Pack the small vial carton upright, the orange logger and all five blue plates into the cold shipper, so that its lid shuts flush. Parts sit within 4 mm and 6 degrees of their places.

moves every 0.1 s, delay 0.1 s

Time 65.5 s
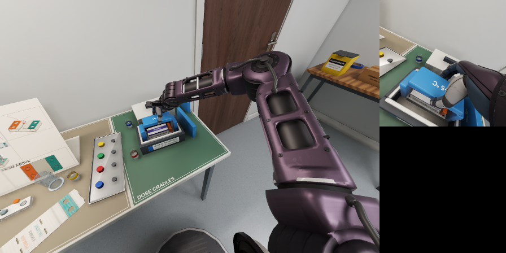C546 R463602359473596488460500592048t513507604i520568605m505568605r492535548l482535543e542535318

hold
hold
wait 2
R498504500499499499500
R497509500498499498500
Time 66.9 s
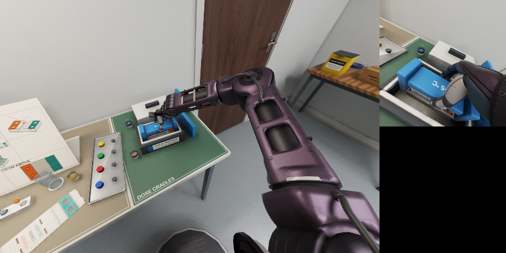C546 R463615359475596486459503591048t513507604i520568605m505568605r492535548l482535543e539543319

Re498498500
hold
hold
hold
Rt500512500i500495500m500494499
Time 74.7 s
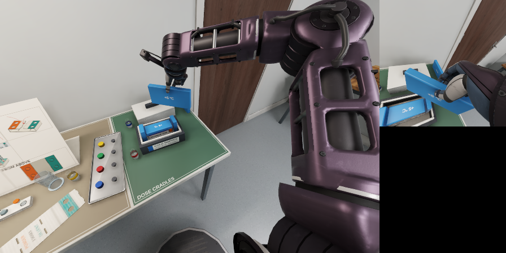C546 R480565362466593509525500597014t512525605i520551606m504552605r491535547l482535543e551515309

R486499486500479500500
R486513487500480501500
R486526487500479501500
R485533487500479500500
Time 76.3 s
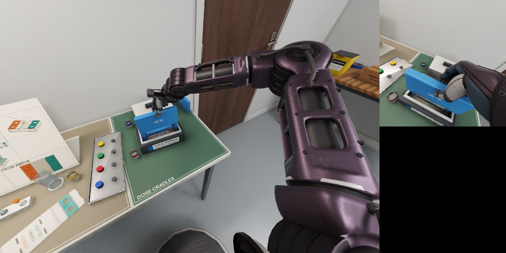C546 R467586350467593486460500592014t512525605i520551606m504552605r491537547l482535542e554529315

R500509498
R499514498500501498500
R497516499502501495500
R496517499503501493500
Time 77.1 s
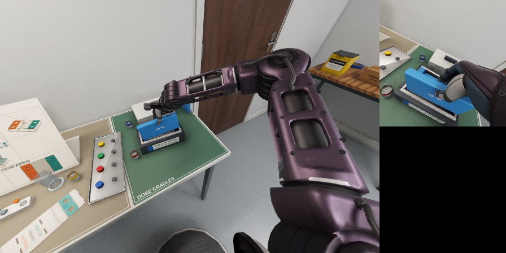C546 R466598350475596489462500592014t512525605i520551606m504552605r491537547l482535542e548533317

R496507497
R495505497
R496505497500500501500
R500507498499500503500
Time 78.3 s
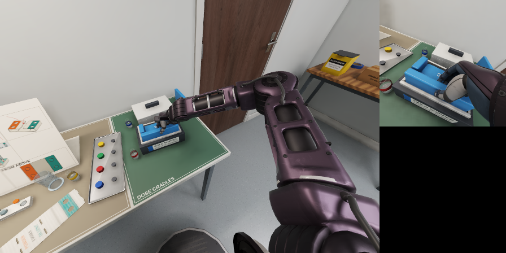C546 R467611350466593485462501592014t512525605i520551606m504552605r491537547l482535542e552545318

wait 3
Rt503521492i498488495m500491496
R499498499t501507498i499496499m500497499
Rt500499500i500501500m500501500
R499496499t500497500i500503500m500503500
R500487499t500496500i500505500m500505500e499488499
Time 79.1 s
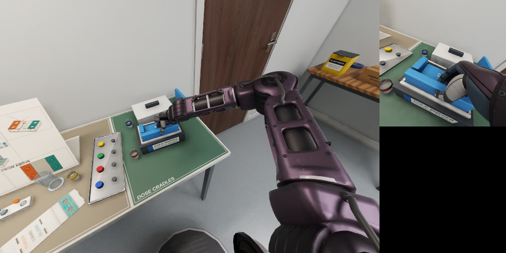C546 R467611350466593485462501592019t512522605i520553606m504554605r491537547l482535542e551545318

R500476500t501488499i500515499m500514500r500498502l500499503
R502467503500504500500t501490499i500512499m501511500r500499503
R505465508500509500500t501494500r500499504l500498505
R509476513500515501500i500502500r500499503l500499502
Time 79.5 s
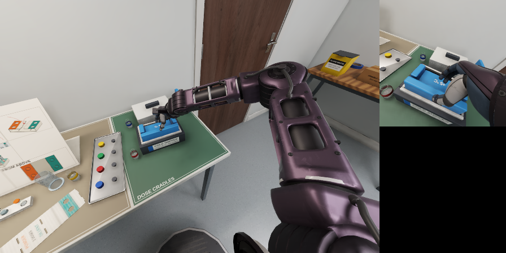C546 R468600352465593487467500594041t512512604i520566605m505565605r492535550l482534546e553537317

R512490517500519501500r500498503
R513500520500521501500r500498503l501500501e501502500
R513502521501522501500e497502501
R512503519501521502500r500500502e497502501
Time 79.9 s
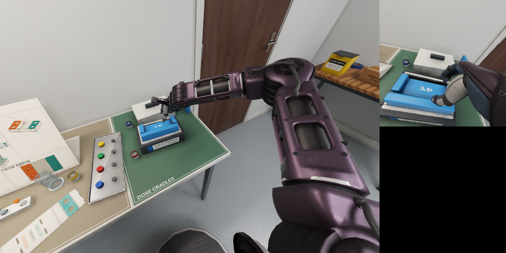C546 R473598360461592497493500600041t513513605i520566605m505566605r492533554l482533547e553537317

R512502519501521502500l500500501e496506502
R513502519501521501500l500500501e495506502
R512502520501522501500r500501501l500500501e493505502
R512502520501522501500l500500502e491503502
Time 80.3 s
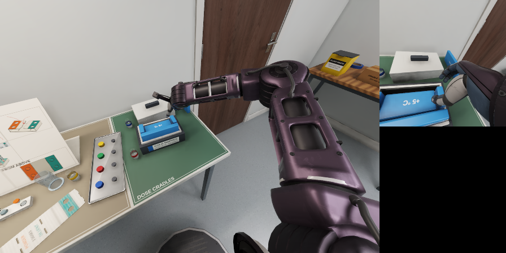C546 R477598367460591508518499598041t513513605i520566605m505566605r492533555l482533548e552538317

R512502519501521501500r500500501e488504503
R512503519501521501500e490505502
R512502519501521502500e486505503
R512502520501521502500
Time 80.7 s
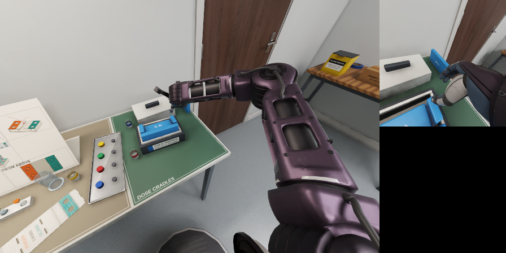C546 R483600377462590521549500587041t513513605i520566605m505566605r492534556l482533550e547541319

R512502519501521501500
R512502519501521501500
R511502519501521501500
R511502519502521501500
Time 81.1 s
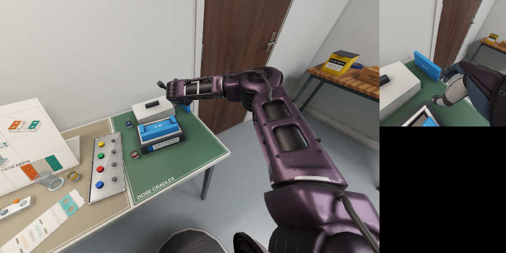C546 R488601385468589532571500570041t513513605i520566605m505566605r492534556l482533550e541544319

R510502518502520501500
R508500515501516500500
R506500510501512500500
R503500505
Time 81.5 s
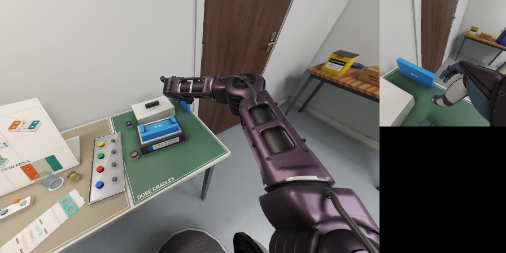C546 R492601392476589540585500552041t513513605i520566605m505566605r492534556l482533550e533547320

hold
hold
R499499499500500500500
hold
hold
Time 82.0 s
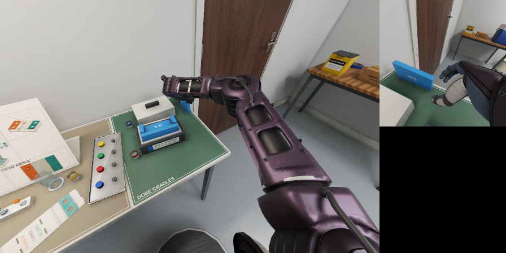C546 R492602392476588541586500551041t513513605i520566605m505566605r492534556l482533550e533548320

B504500500
B514498500
B529496500
B542495500
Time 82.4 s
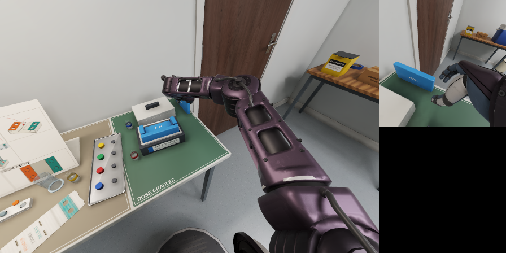C546 R492601393476588541586500551041t513513605i520566605m505566605r492534556l482533550e533548320

B550494500
B552493500
B549493500
B539495500
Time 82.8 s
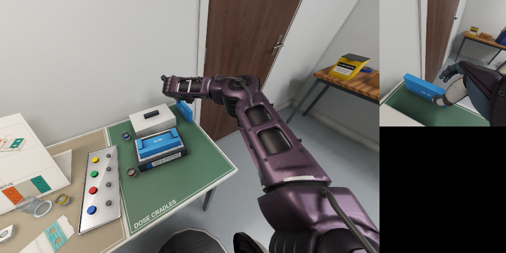C546 R492602392476588540586500551041t513513605i520566605m505566605r492534556l482533550e533548317

B525497500
R500496495
hold
hold
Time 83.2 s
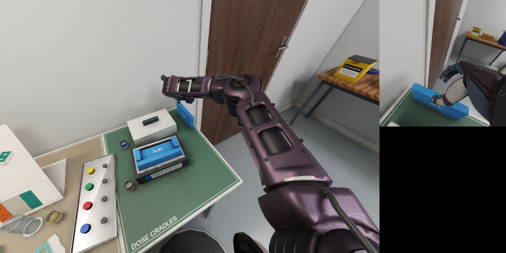C546 R493601392476588541586500551041t513513605i520566605m505566605r492534556l482533550e533547319

hold
hold
hold
hold
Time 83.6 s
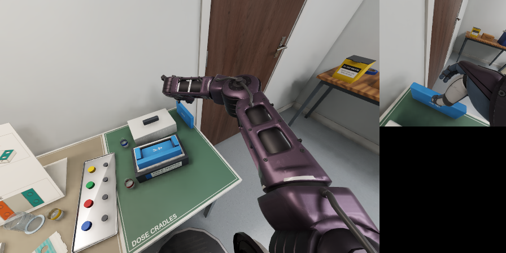C546 R492602392476588540586500551041t513513605i520566605m505566605r492534556l482533550e533548319

hold
hold
hold
R500510498t500505500i500495500m500495500
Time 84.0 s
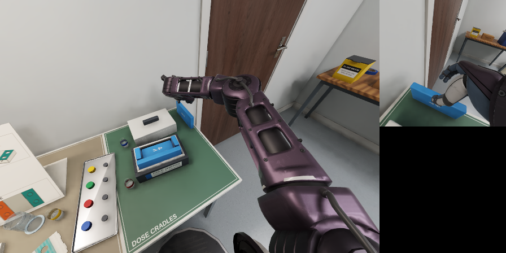C546 R492602392476588541586500551041t513513605i520566605m505566605r492534556l482533550e533547320

R501521497
R501528497t500502500i500498500m500498500
R501526498t500508499i500497500m500497500r500500499l500500499
R500522498t500501500i500499500m501500500l501500500
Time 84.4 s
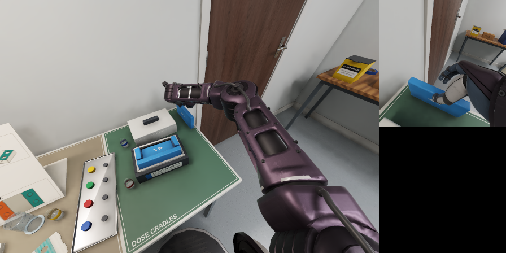C546 R493611392476588541586500551032t513517605i520562605m505562605r492534556l482533550e532553320

R500517498t501510498i500494499m500495499l500500499
R499510498t500498500i501500500m500500501l501500500
R499505499i500501500m500500501
R499501499r500500501l500500501
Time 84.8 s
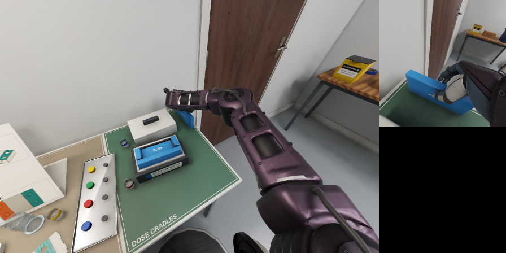C546 R493616392476588541586500551027t513520604i520560605m505560606r492534555l482533550e532556320

hold
hold
Rt500505500i500496500m500494499
hold
Ri500496500m500494499
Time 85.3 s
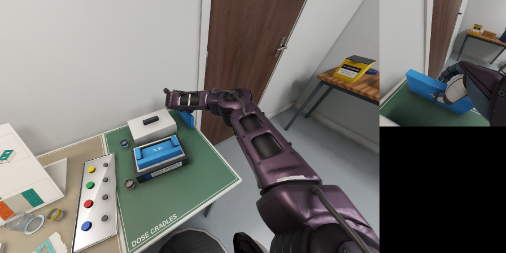C546 R493616392476588541586500551026t513520604i520559605m505558605r492534556l482533550e531556320

Rt500504500i500496500m500495500
Rt500503500i500496500m500495500
Rt500501500i500496500m500501500
Rt500498500i500496500
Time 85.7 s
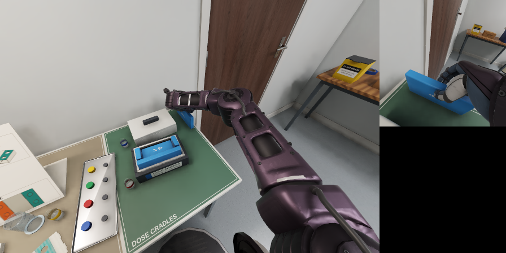C546 R493616392476588541586500551018t513523605i520554605m506553606r492534556l482533550e531556320

hold
Rt501511497i499496498m500493498r500500499l500500499
Rt502522493i499493497m499488496r500500497l501500498
Rt503529489i498489496m499486495
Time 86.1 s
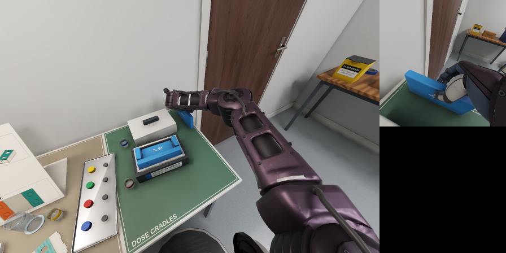C546 R493616392476588541586500551016t513523604i520552605m506553605r492534555l482533550e531556320

Rt503526490l501500498
R499493499i498488496m499487494r500500498l501500498
R499481499r500500498e503486500
R499465498t502524490r500500498l500500498
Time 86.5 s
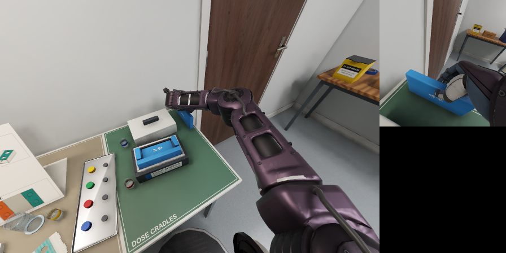C546 R493615392476588540586500551014t513525604i519553605m505552605r492533552l483533547e532556319

R499452496500498500500e509467500
R497446492500496500500r500500498l500500498e510460498
R495444489500492500500e511453495
R492444483500488500500e514454493
